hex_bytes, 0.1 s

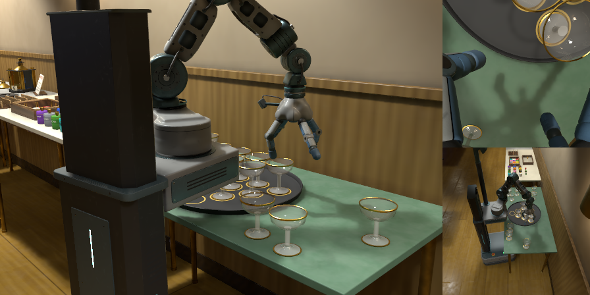R 203 362 1302, 0 100 1, 94 0 33, 106, tips 0 -62 158, 130 0 132, 0 62 157, -130 0 132. Base. Camera 1227, 0 26 97, 100 2 0

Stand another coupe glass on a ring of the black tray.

6E184980B800800800575800800800800800800800800800800800800800800800
